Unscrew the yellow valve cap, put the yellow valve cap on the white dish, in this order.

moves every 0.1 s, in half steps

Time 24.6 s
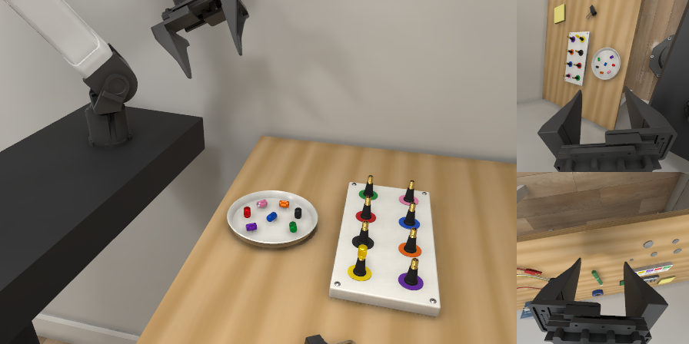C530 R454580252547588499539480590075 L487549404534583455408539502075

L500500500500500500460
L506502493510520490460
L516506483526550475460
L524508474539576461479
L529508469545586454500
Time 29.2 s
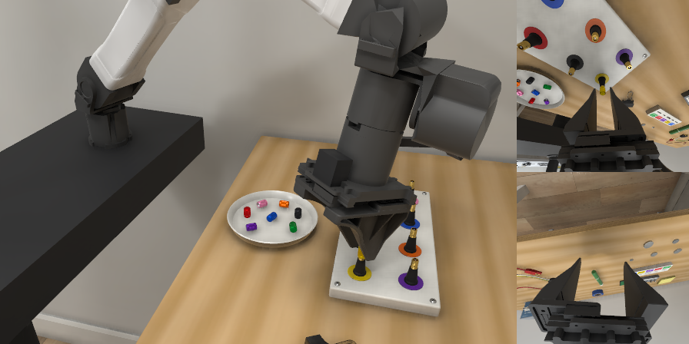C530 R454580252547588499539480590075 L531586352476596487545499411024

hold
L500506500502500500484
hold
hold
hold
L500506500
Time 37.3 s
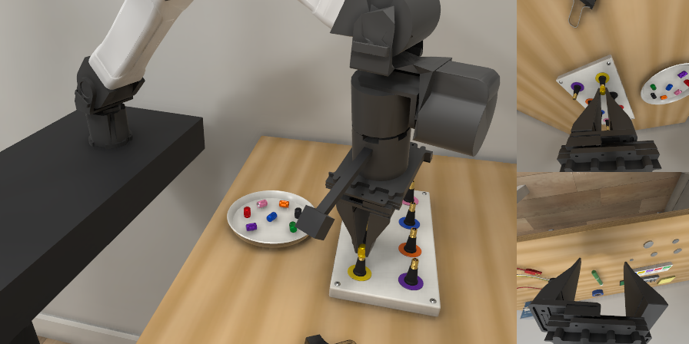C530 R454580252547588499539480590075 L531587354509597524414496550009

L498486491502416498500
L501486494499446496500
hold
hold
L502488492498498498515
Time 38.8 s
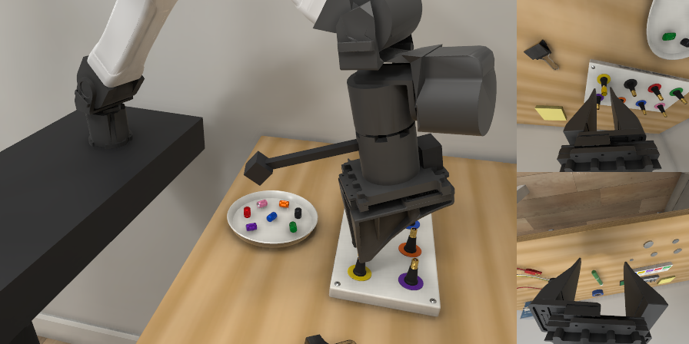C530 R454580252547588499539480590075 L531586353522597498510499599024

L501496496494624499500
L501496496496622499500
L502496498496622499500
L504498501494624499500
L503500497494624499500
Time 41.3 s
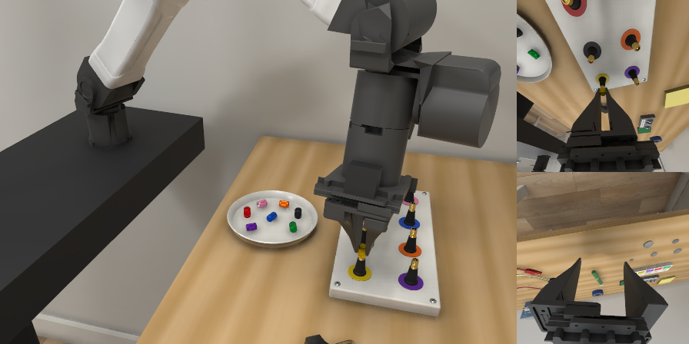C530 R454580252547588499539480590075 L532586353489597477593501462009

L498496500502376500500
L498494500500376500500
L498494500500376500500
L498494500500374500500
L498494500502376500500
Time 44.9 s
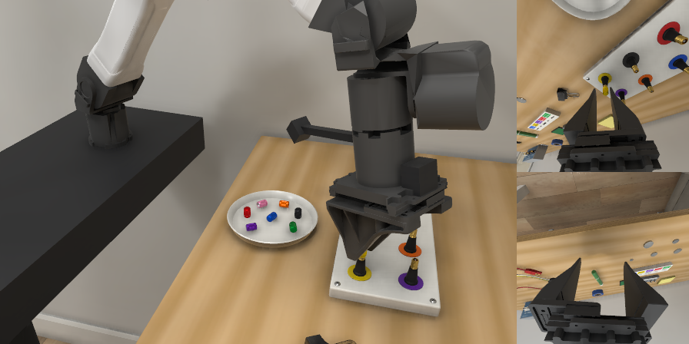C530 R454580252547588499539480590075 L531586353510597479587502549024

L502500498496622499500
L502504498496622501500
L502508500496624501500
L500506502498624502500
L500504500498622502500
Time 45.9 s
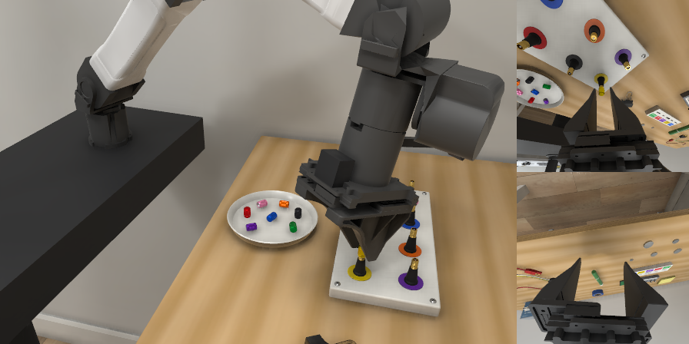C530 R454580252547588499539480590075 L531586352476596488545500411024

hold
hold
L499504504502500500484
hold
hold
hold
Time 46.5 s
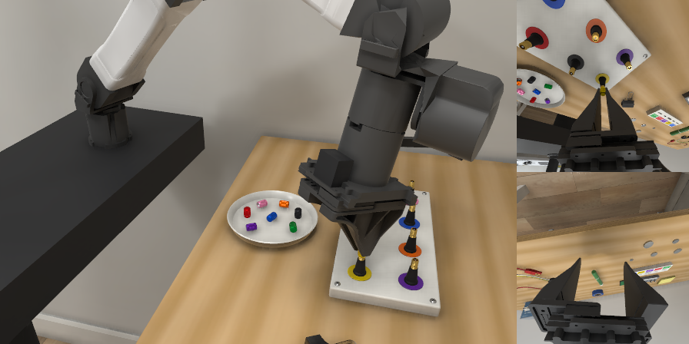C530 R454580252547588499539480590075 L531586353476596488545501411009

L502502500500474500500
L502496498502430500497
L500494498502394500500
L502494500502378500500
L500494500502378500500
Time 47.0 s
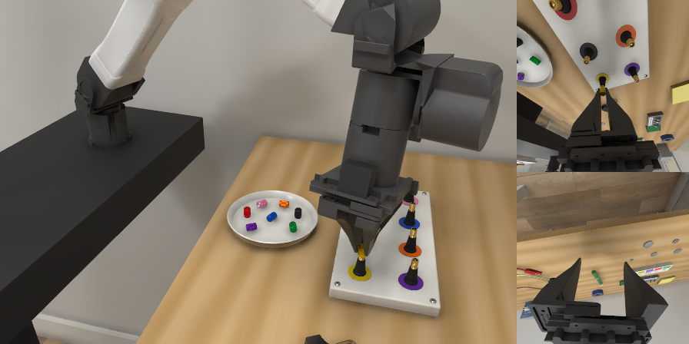C530 R454580252547588499539480590075 L532586353486597478588502453009

L498494498500376500500
L497494497500376500500
L498494500500376500500
L498494500500376500500
L498494500500374500500
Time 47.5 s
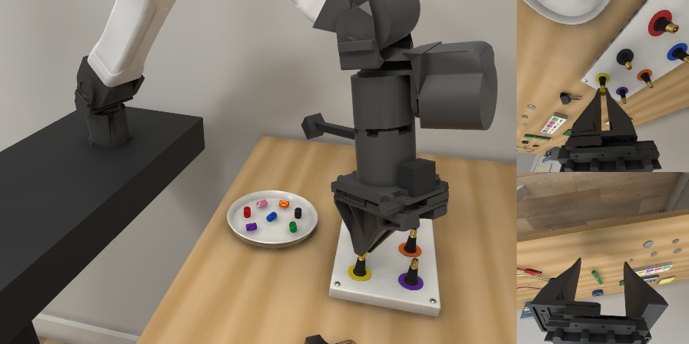C530 R454580252547588499539480590075 L532586353512597480584501555009

L496494499502376500500
L496496499502378500500
L497496497502378498500
L497496497502378500500
L497494497502378500500
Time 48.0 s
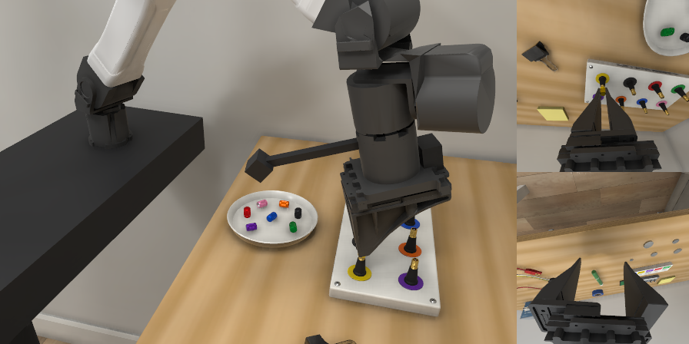C530 R454580252547588499539480590075 L532586354523597503493498600009

L497492497502376500500
L497490497504378499500
L497488497504376499500
L498486498502388498500
L499486496502412498500
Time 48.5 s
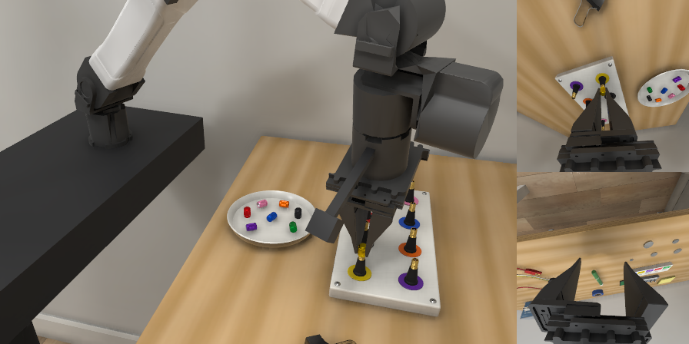C530 R454580252547588499539480590075 L531586354507597525410495544009

L499486496502444498500
L502486498501472496500
hold
hold
L500494498498500500515
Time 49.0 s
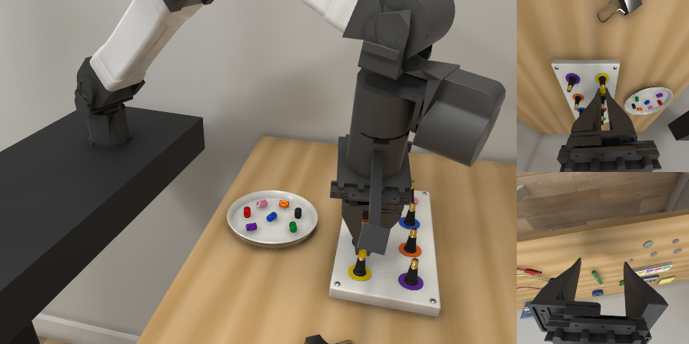C530 R454580252547588499539480590075 L531586354501596527402495521009

L500498498498508500500
L499496496496548499500
L500494498496590499500
L502494500496616499500
L504494501496622499500
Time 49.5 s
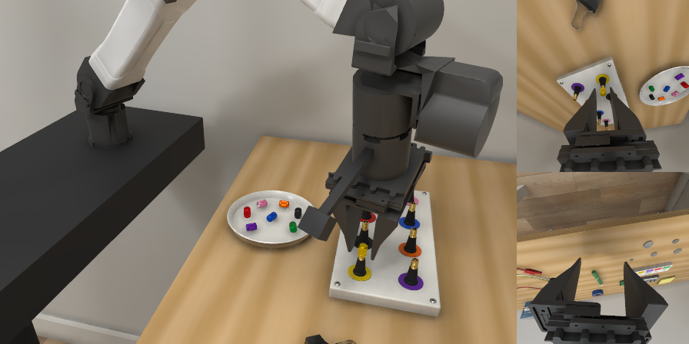C530 R454580252547588499539480590075 L531586353513597520425496566024

L502496498496622499500
L501494496494624499500
L502494498494624499500
L501494496494626499500
L501494496494622499500
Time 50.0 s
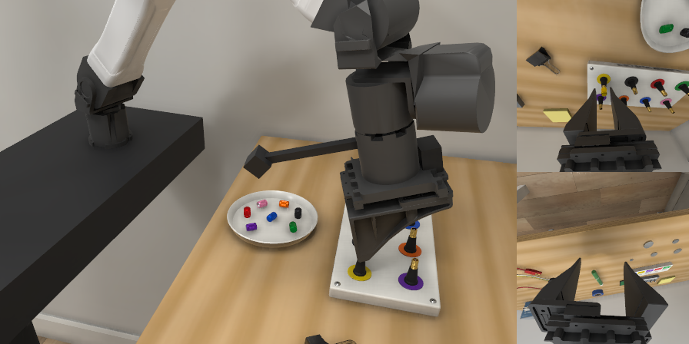C530 R454580252547588499539480590075 L531586353522597496520500598024

L500496498496624499500
L500496498496624499500
L502498498494624499500
L502500498494624501500
L502502498496622499500
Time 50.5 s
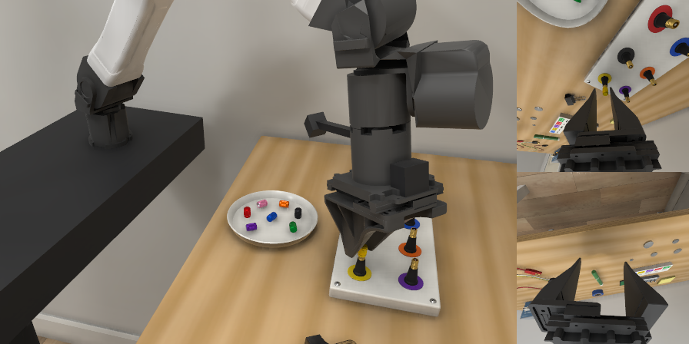C530 R454580252547588499539480590075 L531586353505597476596502530024

L502504498496624499500
L502504502496622499500
L500504500498622502500
L498504500498618502500
L500504498498600502500
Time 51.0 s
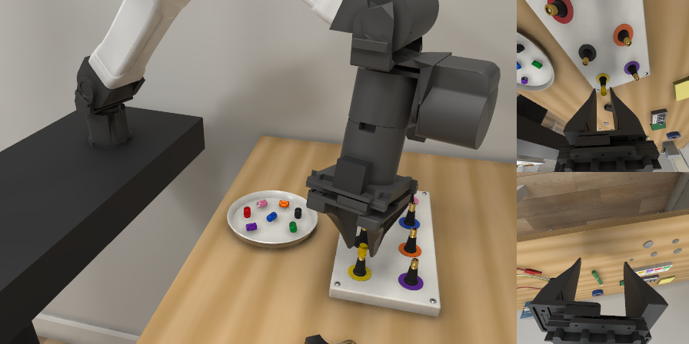C530 R454580252547588499539480590075 L532586353481596481573501431024

L500502500498574500500
L502502500498540500500
L503502503500516500500
hold
hold
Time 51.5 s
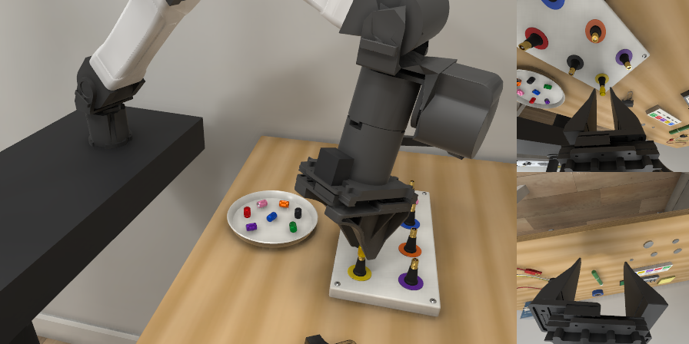C530 R454580252547588499539480590075 L531586353476596488545500411024

L502504502500500500484
hold
hold
hold
L500504502502492500500
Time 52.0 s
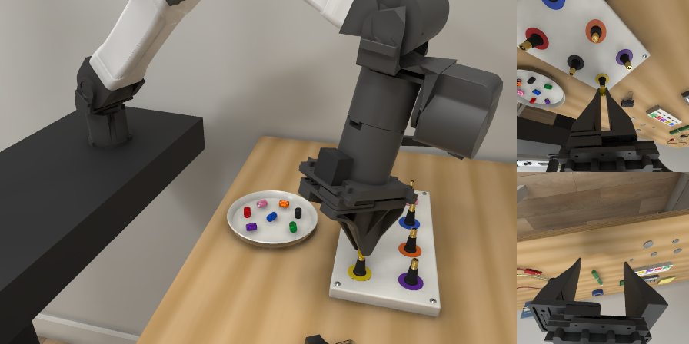C530 R454580252547588499539480590075 L531586353476596488545500411009

L500500502502452500497
L501496504504408501500
L500496502503384503500
L501496504502376502500
L498496500502376500500
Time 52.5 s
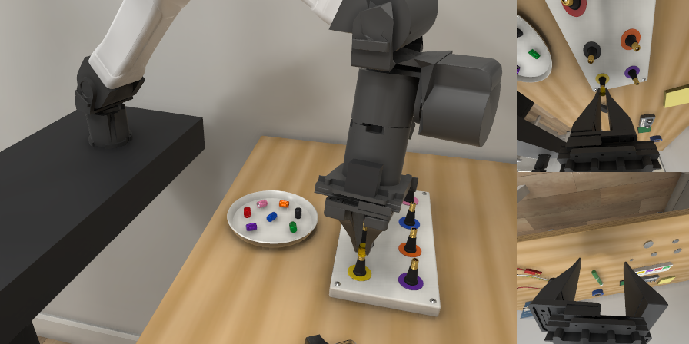C530 R454580252547588499539480590075 L532586353489596476593502463009

L496496499502376500500
L498494502502374500500
L498494500502376500500
L498494500502376500500
L498494500502376500500
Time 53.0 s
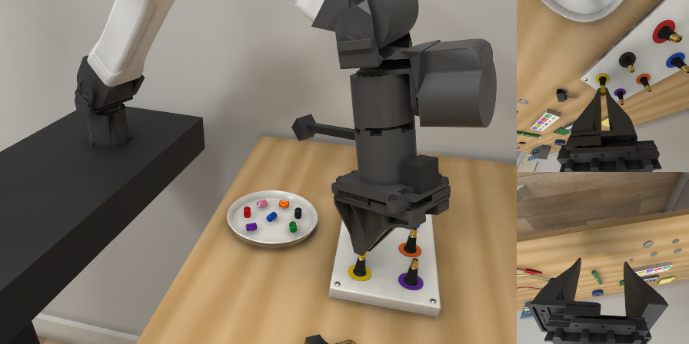C530 R454580252547588499539480590075 L532586353514597481577501563009

L498496500502376500500
L498498500502378498500
L498496498504378499500
L498496498504376499500
L498494498504376499500
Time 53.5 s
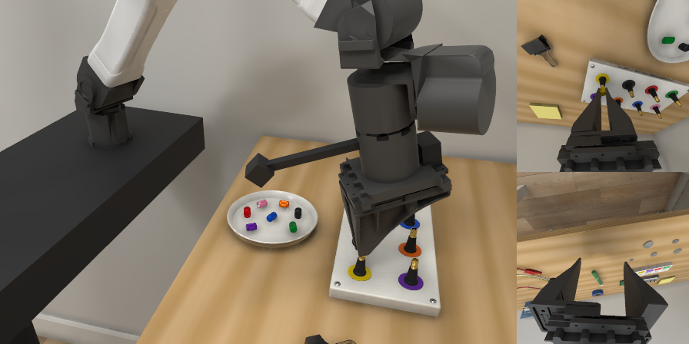C530 R454580252547588499539480590075 L531586354522597506483498598009

L498492498502376498500
L498490498504376499500
L498486498504382499500
L500486498505402497500
L498486498503426497500
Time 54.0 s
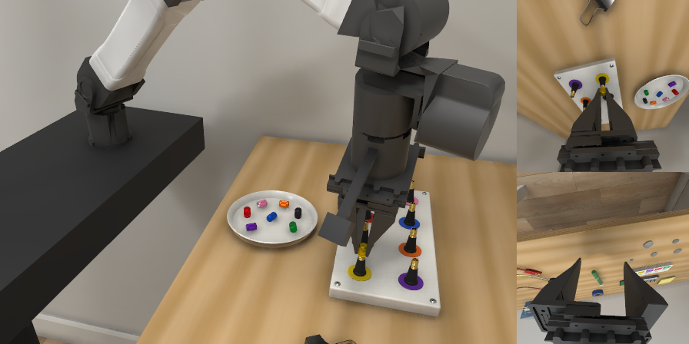C530 R454580252547588499539480590075 L530586354505597526408495538009

L502486500501458496500
hold
hold
L500492498500500500515
L502498498498508500500
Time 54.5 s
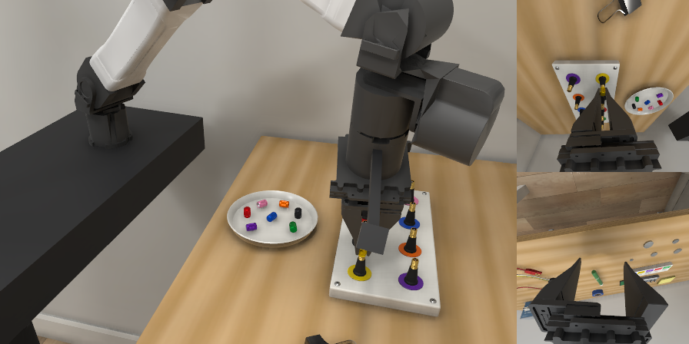C530 R454580252547588499539480590075 L530586354501596527402495521016

L502496498496546499500
L500496498496590501500
L502494502496616501500
L502496500496622499500
L502494500496624499500
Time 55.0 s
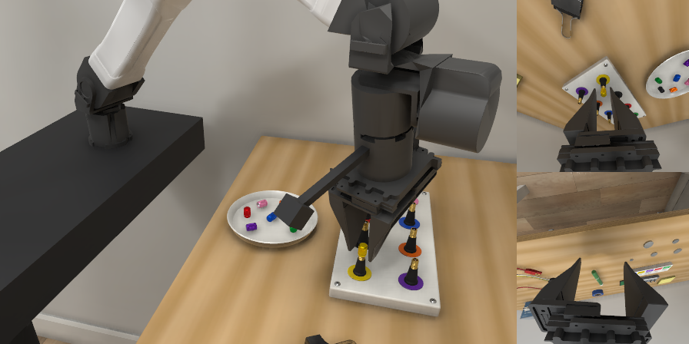C530 R454580252547588499539480590075 L531586353516597516440497580024

L504494501496624499500
L501494496494624499500
L504494501494622499500
L500494498494622499500
L500496498494622501500
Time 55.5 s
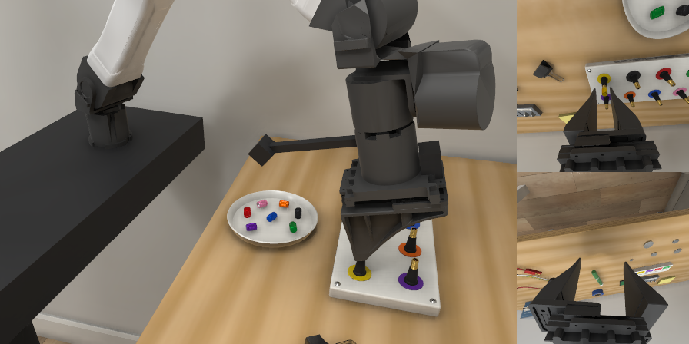C530 R454580252547588499539480590075 L531586353521597491541500591024

L500498498496622501500
L502498498494622499500
L504500499494624499500
L504504499496624499500
L502506498496622499500
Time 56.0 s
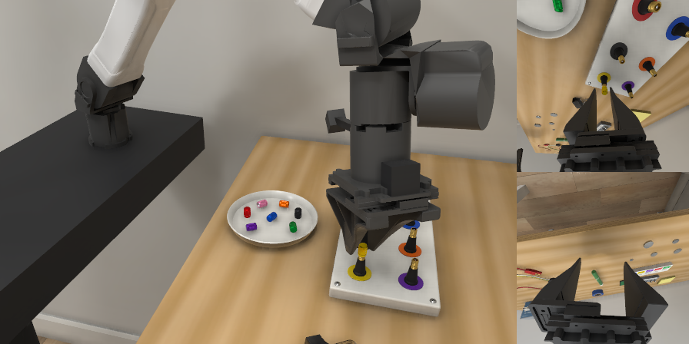C530 R454580252547588499539480590075 L531586353500597475600502508024

L500506500496622501500
L500504500498622502500
L500502498498620502500
L500502500498600502500
L502502502498574502500
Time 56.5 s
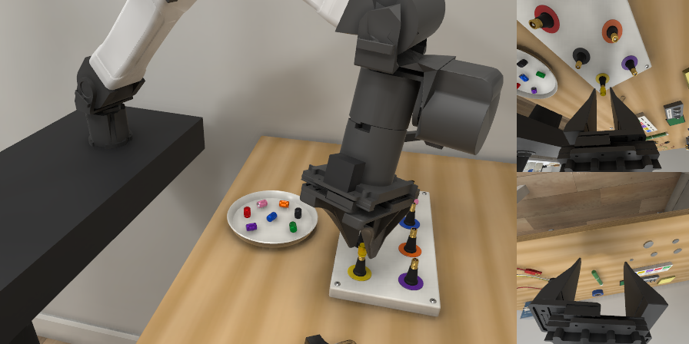C530 R454580252547588499539480590075 L531586353478596485561501421024

L500504500498542500500
hold
hold
L501504504
hold
L502504502502500500484
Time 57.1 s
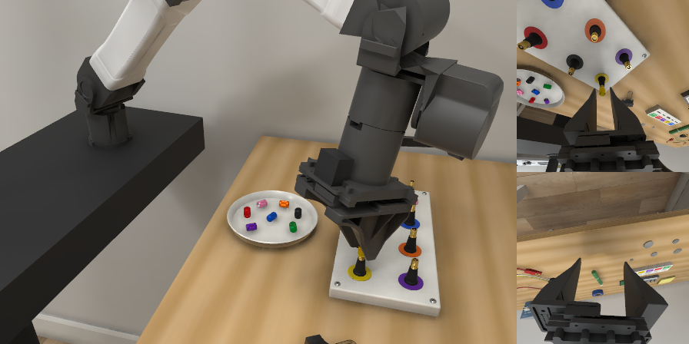C530 R454580252547588499539480590075 L531586353475596488545500411024

hold
hold
hold
L502502500500492500500
L502498500502454500497
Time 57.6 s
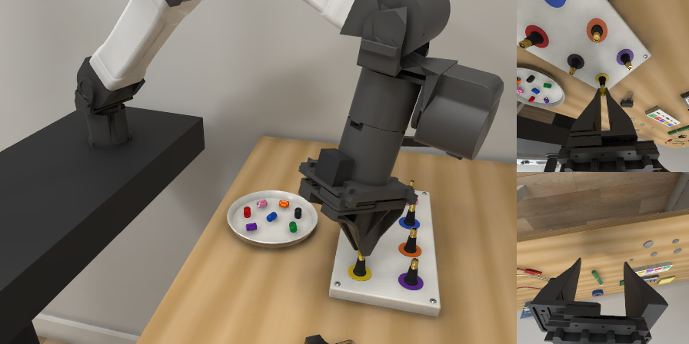C530 R454580252547588499539480590075 L531586353476596487550500413009

L502494500504410501500
L502494502504384501500
L502494502502376498500
L500494502502376498500
L500494502502376500500
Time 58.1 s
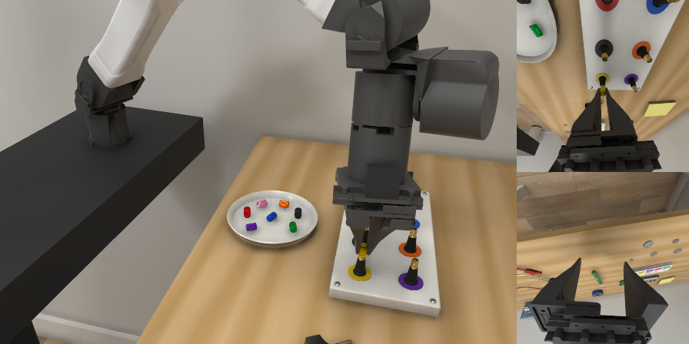C530 R454580252547588499539480590075 L532586353497597475600502493009

L500494502502374500500
L496492499502376500500
L498492502502376500500
L498492502502378500500
L496494501502376498500
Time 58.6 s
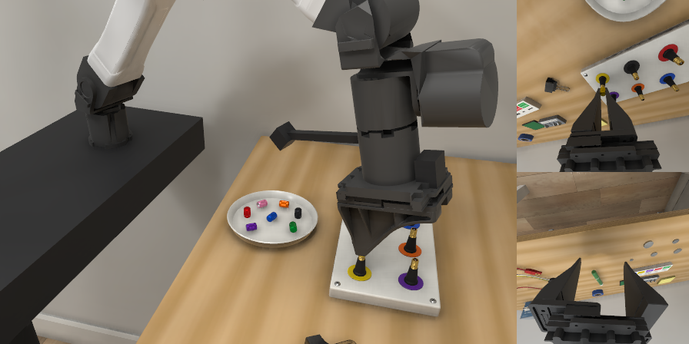C530 R454580252547588499539480590075 L532586353519597487554501584009

L496496499502376498500
L496496499502376498500
L496496499502376500500
L496492499504378501500
L497490497504378499500
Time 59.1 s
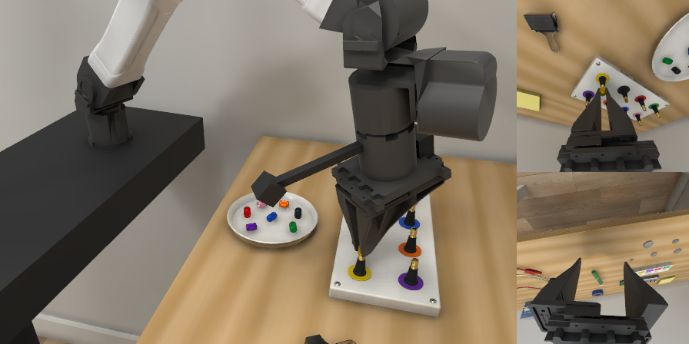C530 R454580252547588499539480590075 L531586354519597513453497588009

L496488499504376499500
L498486500504380499500
L498484498504400499500
L497484495502428498500
L500484500501458496500
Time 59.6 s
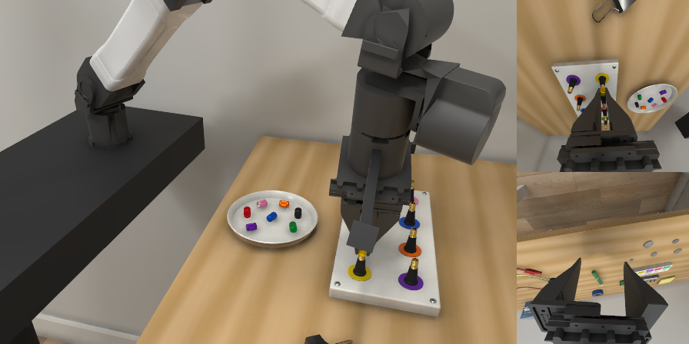C530 R454580252547588499539480590075 L530586354501596527403495524009

L500486498
hold
hold
L500490498498500500515
L500496498498508500500
